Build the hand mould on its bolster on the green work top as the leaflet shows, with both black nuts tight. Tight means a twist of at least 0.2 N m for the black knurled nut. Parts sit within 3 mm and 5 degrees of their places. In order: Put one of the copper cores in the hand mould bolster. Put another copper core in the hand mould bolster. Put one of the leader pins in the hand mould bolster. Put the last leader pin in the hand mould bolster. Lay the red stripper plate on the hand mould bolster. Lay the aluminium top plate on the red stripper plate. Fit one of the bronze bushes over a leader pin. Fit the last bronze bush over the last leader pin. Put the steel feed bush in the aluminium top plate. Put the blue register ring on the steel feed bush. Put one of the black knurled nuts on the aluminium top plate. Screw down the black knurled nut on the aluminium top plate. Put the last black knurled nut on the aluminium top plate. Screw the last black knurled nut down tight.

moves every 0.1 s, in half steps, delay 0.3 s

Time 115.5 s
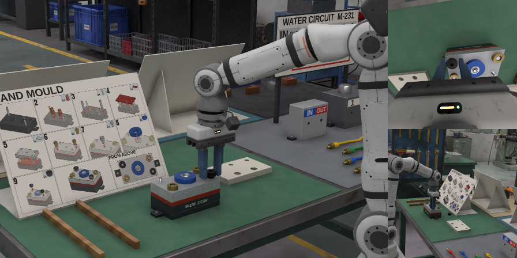C516 R510631600500600500425500434032e590542562

hold
hold
hold
hold
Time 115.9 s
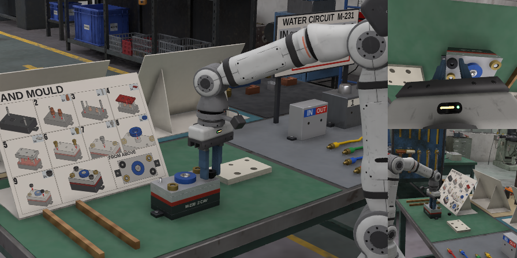C516 R510631601500600500432500427032e590542562

hold
R500500500500508500500
R500500500500546500500
R500500500500586500500
R500500498500606500500
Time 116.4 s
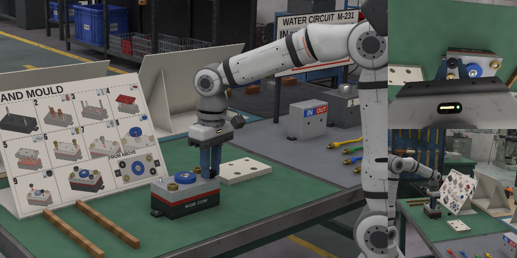C516 R510631601500600500432500427025e590542562

R500500498500608500500
R498500498500608500500
R498500498500610500500
R498500498500610502500
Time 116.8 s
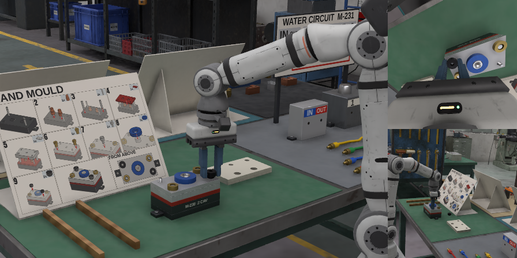C516 R511631601500600500402500482025e590542562

R496500498500608502500
R496500498500608500500
R496500498500610500500
R496500500500610502500
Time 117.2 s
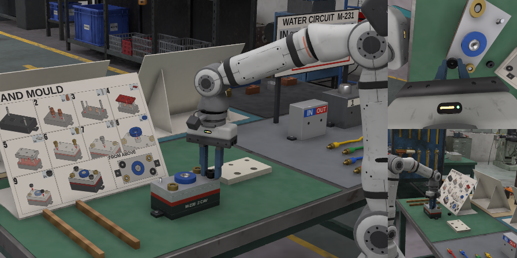C516 R511631601500600500414500552025e590542562

R494500500500608502500
R494500500500608502500
R494500502500610502500
R494500502500610500500
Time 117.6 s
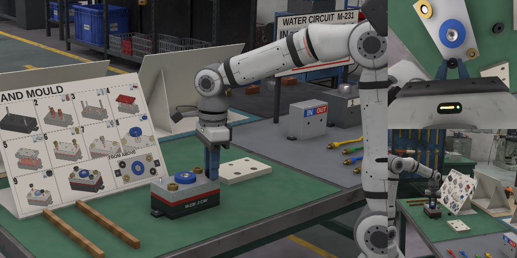C516 R511631600500600500490500599025e590542562

R494500502500608500500
R496500504502608502500
R496498504502610502500
R496498504502610500500
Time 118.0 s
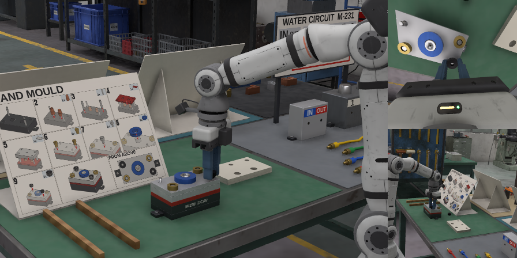C516 R511631600501600499558500582025e590542562

R496498504502608500500
R498498504502608500500
R498498504502610500500
R498498504502610500500
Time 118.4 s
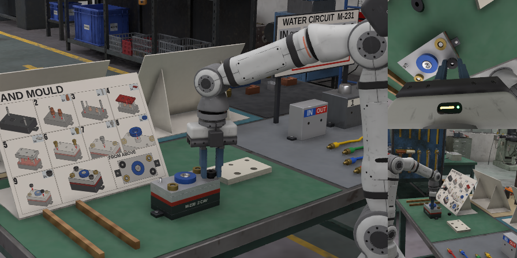C516 R511631600500600499600500503025e590542562

R500498504502608500500
R500498504502608500500
R500498504500610500500
R500498504500610500500
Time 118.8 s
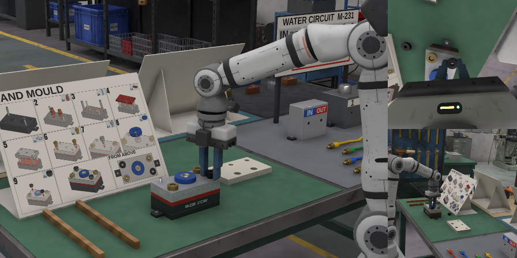C516 R510631600500600500570500429025e590542562

R500498502502602500500
R500498502502564500500
hold
hold
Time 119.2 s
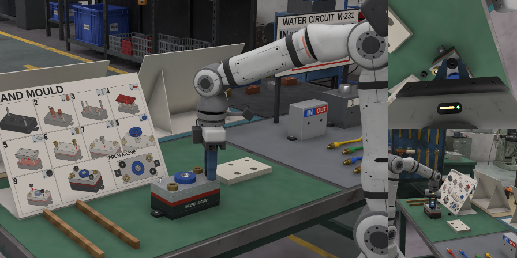C516 R510631600500600500496500400025e590542562

R500498500500500500500
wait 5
R500496500
hold
hold
R500496500500500500510
R500496500500500500507
hold
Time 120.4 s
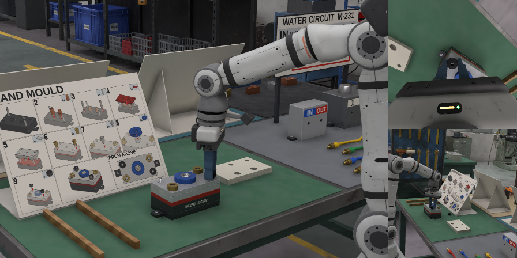C516 R510631600500600500478500403025e590542562

hold
R502500500500476500500
R502500500500432500500
R500500500500402500500
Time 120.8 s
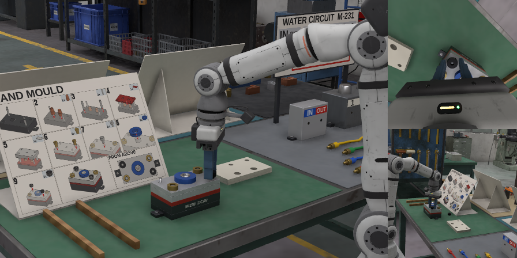C516 R510631600500600500478500403032e590542562

R500500500500392500500
R500500500500390500500
R500500500500390500500
R500500500500392500500
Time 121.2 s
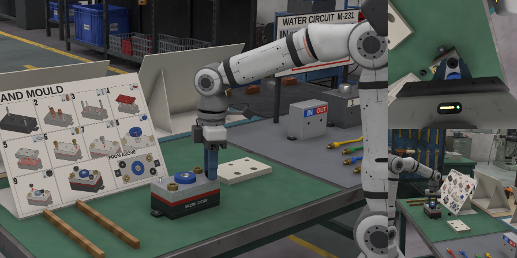C516 R510631600500600500540500409032e590542562

R500500500500392500500
R500500500500390500500
R500500500500390500500
R500500500500392500500
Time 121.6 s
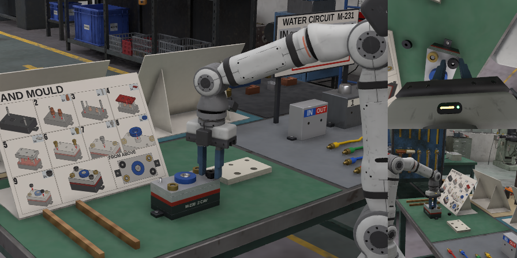C516 R510631600500600500595500467032e590542562

R500500500500392500500
R500500500500392500500
R500500500500390500500
R500500500500390500500
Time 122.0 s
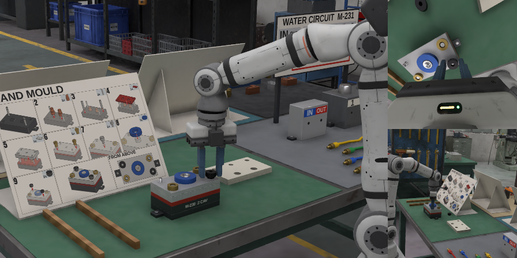C516 R510631600500600500588500547032e590542562

R500500500500392500500
R500500500500392500500
R500500500500392500500
R500500500500390500500
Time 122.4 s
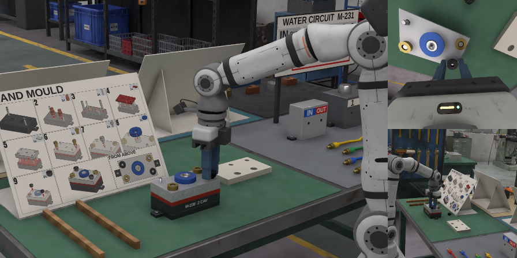C516 R510631600500600500535500594032e590542562

R500500500500390500500
R500500500500392500500
R500498500500392500500
R502498500500390500500
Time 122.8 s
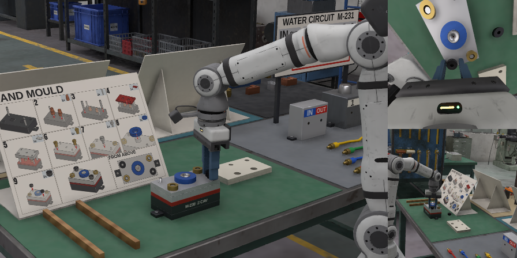C516 R510631600500600500455500589032e590542562

R502500500500390502500
R500500500500392502500
R500500500500392500500
R500500500502392500500
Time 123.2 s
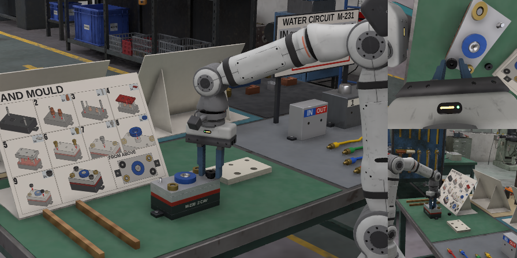C516 R511631600500600500404500528032e590542562

R500500500500392500500
R500500500500416500500
R500500500500458500500
hold
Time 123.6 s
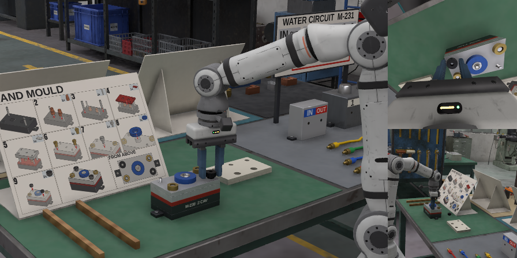C516 R511631600500600500414500449032e590542562

R500500500
R500500500500502500489
R500500500
hold
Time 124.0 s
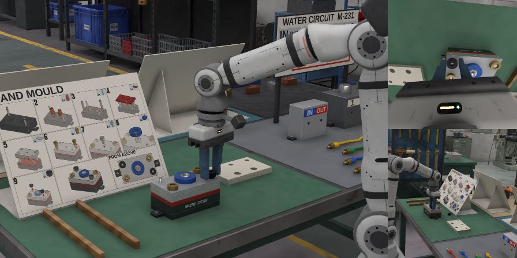C516 R511631600500600500432500426032e590542562

hold
R500500500500524500500
R500500500500568500495
R500500500500598500500
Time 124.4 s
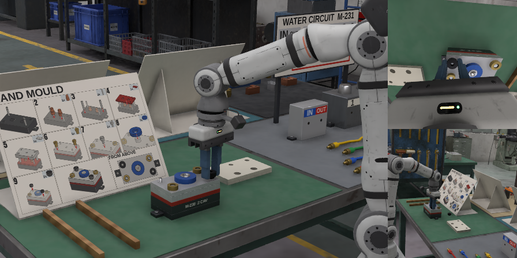C516 R511631600500600500432500427025e590542562

R498500500500608500500
R498500500500608500500
R498500500500608500500
R498500500500610500500
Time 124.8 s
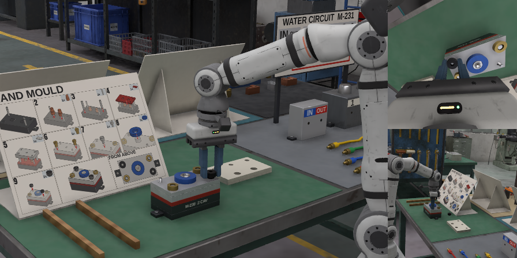C516 R511631601500600500402500482025e590542562

R498500500500610500500
R498500500500608500500
R496500500500608500500
R496500500500610500500
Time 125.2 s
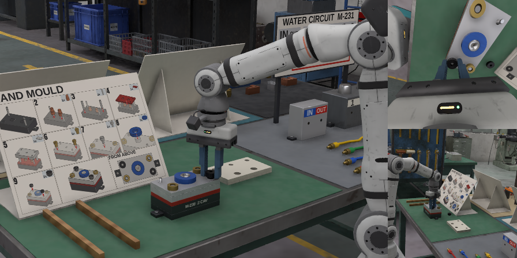C516 R511631601500600500420500560025e590542562

R496498500500610500500
R496498500500610500500
R496498500500608502500
R496498502500608502500
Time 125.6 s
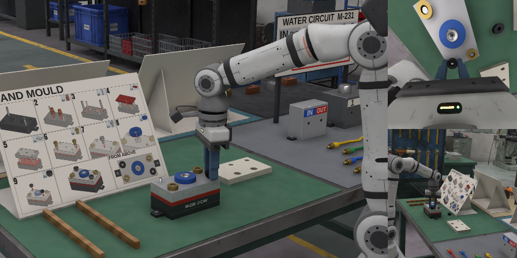C516 R511631600501600500479500598025e590542562

R496498502500610500500
R496498502502610500500
R496498502502608500500
R496498502502608502500
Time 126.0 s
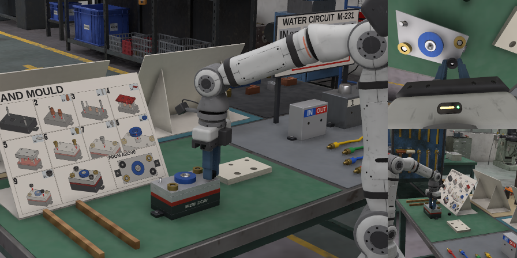C516 R511631600500600500558500582025e590542562

R496498502500610502500
R498498502500610500500
R498498502502608500500
R498498502502608500500
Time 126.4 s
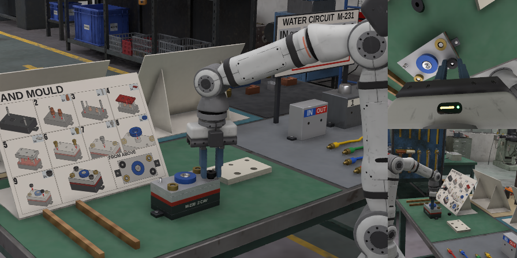C516 R511631600500600500599500513025e590542562

R498498502500610500500
R498498502500610500500
R498498502500608500500
R500498502500608500500
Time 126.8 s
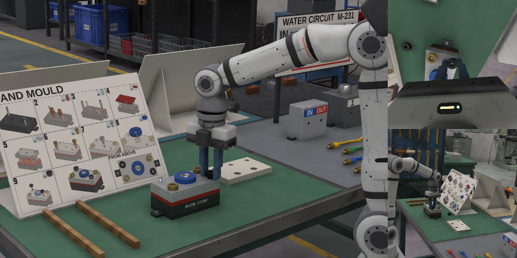C516 R511631600500600500570500429025e590542562

R500498502500610500500
R500498502500586500500
R500498502500540500500
hold
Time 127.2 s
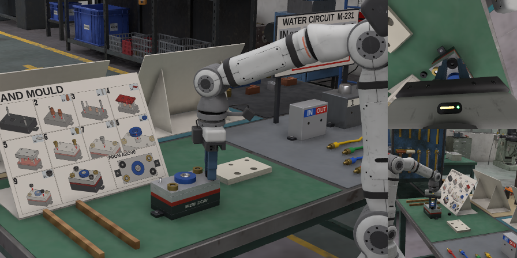C516 R511631600500600500506500400025e590542562

hold
R500498502500500500510
R500498502502500500507
hold
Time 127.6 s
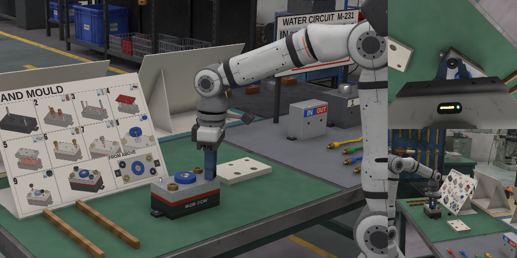C516 R511631600500600500478500403025e590542562

hold
R500500498498492500500
R500500498498454500500
R500500500500414500500
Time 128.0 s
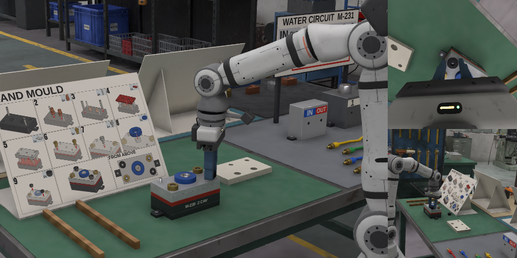C516 R511631601500600501477501403032e590542562

R500500500500394500500
R500500500500390500500
R500500500500392500500
R500500500500392500500
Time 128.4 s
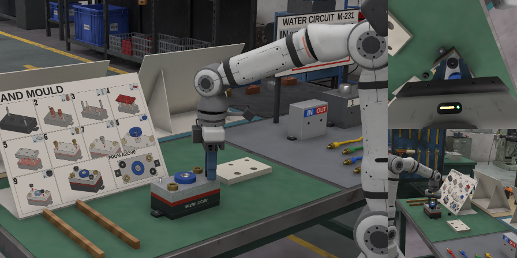C516 R510631600500600500531500405032e590542562

R500498500500390500500
R500498500500390500500
R500500500500392500500
R500500500500392500500
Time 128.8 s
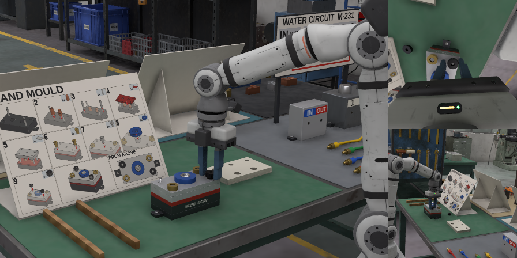C516 R510631600500600500591500458032e590542562

R500500500500390500500
R500500500500390500500
R500500500500392500500
R500500500500392500500
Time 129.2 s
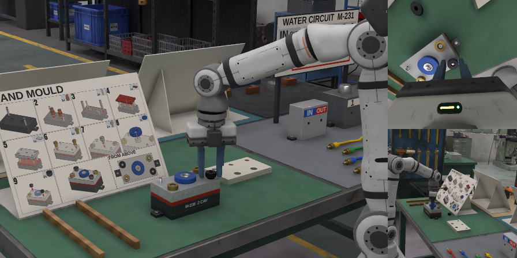C516 R510631600500600500592500538032e590542562

R500500500500392500500
R500500500500392500500
R500500500500390500500
R500500500500390500500
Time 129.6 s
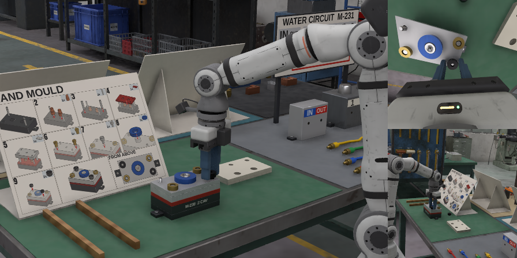C516 R510631600500600500545500590032e590542562

R500500500500392500500
R500500500500392500500
R500498500502390500500
R500498500502390500500
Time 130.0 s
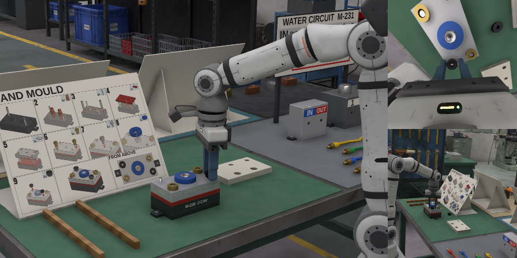C516 R510631600500600500455500589032e590542562

R502500500500392500500
R500500500500392500500
R500500500500392500500
R500500500500390500500
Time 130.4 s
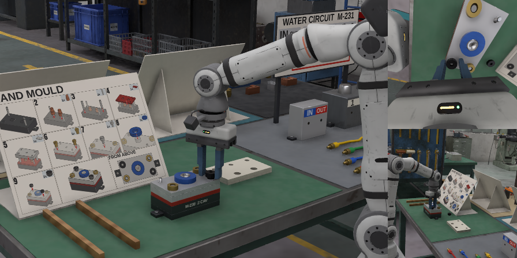C516 R510631600500600500404500528032e590542562

R500500500500390500500
R500500500500400500500
R500500500500438500500
R500500500500478500500
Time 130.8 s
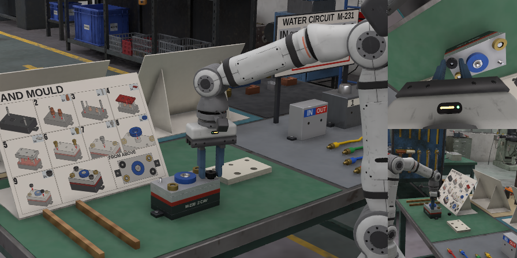C516 R510631601500600500414500448032e590542562

hold
R500500500500500500468
hold
hold
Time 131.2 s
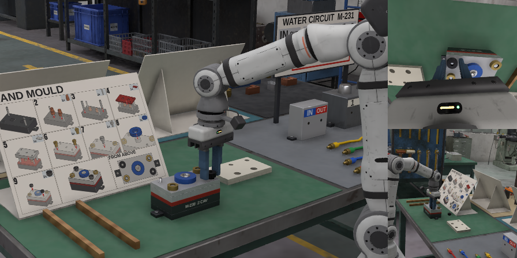C516 R510631600500600500432500427032e590542562

hold
R500498500500508500500
R500498500500544500500
R500498500500582500500
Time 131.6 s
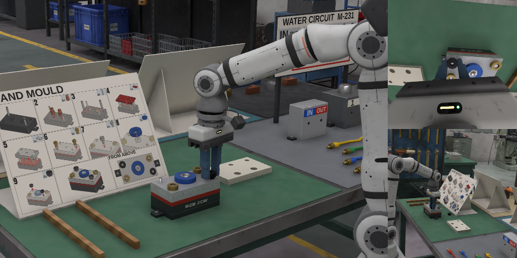C516 R510631601500600500432500427024e590542562

R500498500500598500500
R500498498500602500500
R498498498500602500500
R498498498500602502500
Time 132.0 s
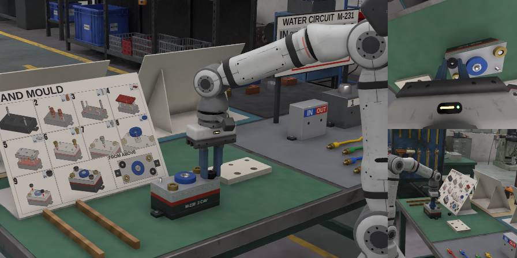C516 R511631601500600500408500460024e590542562

R498498498500604502500
R498498498500604500500
R496498498500602500500
R496498498500602500500
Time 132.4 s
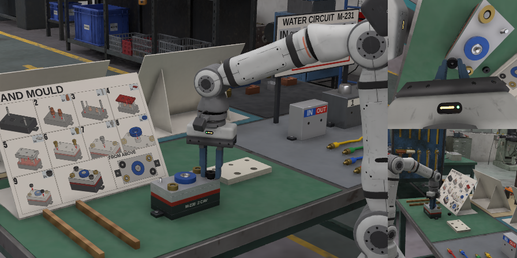C516 R511631601500600500411500545024e590542562

R496498500500604500500
R496498500500604502500
R494498500500602502500
R494498500500602502500
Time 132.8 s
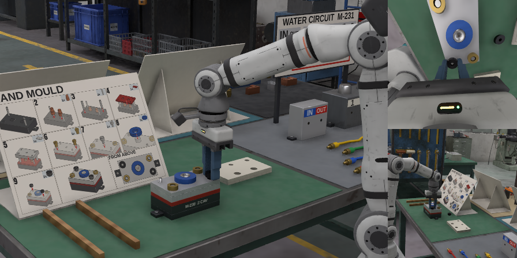C516 R511631600501600500468500595024e590542562

R494498502500602500500
R494498502500604500500
R494498502502604502500
R496498504502600502500
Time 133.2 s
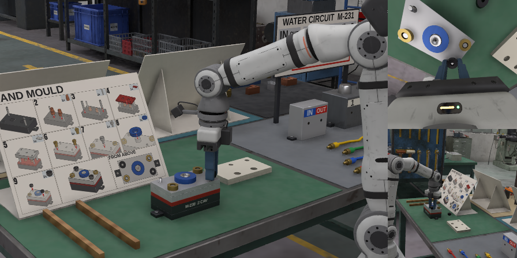C516 R511631600501600500534500594024e590542562

R496498504502590500500
R496498504502578500500
R496498504502560500500
R498498504502544502500
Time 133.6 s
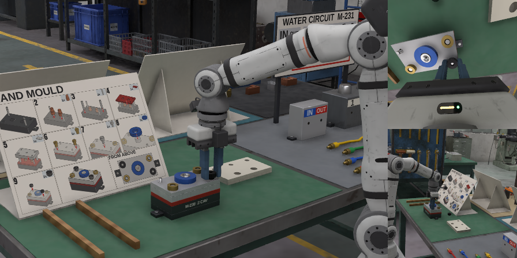C516 R511632600500600499592500538024e590542562

R498498504502526502500
R498498502
R498498502500504500500
hold
